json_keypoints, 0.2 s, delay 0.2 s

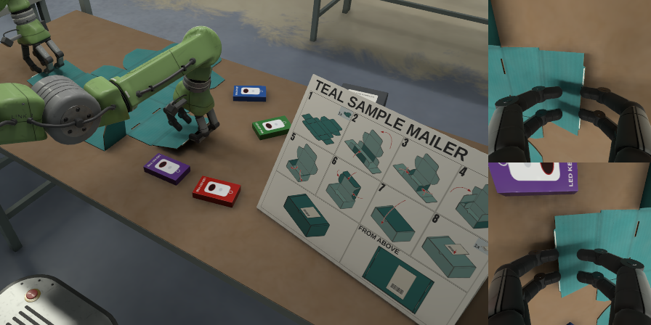R 521 -251 806, 1 23 -97, 2 97 23, 24, tips 18 -22 132, 18 18 131, -18 18 131, -18 -21 132. L 530 267 807, 0 -24 -97, 2 97 -24, 23, tips 18 21 132, 18 -18 131, -18 -18 131, -18 21 132. Base. Camera -156 -833 1494, 63 39 -67, 53 -85 0
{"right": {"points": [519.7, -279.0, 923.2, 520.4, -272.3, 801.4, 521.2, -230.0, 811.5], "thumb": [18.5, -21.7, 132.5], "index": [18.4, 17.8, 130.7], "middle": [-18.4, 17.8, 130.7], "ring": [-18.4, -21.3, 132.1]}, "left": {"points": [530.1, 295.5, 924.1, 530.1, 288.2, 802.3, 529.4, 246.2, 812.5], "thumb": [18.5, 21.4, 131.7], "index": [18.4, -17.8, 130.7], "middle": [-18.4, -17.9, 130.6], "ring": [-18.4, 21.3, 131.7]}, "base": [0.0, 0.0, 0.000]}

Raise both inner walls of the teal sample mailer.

{"right": {"points": [520.1, -253.5, 953.7, 520.5, -241.7, 833.0, 521.2, -207.2, 841.6], "thumb": [18.5, -12.8, 128.8], "index": [18.4, 17.9, 130.7], "middle": [-18.4, 17.9, 130.7], "ring": [-18.4, -14.8, 129.1]}, "left": {"points": [530.0, 269.9, 954.7, 529.6, 257.8, 834.1, 529.1, 223.6, 842.6], "thumb": [18.5, 13.7, 128.5], "index": [18.4, -17.4, 130.5], "middle": [-18.4, -17.1, 130.5], "ring": [-18.4, 14.7, 128.6]}, "base": [-0.1, -0.1, 0.000]}
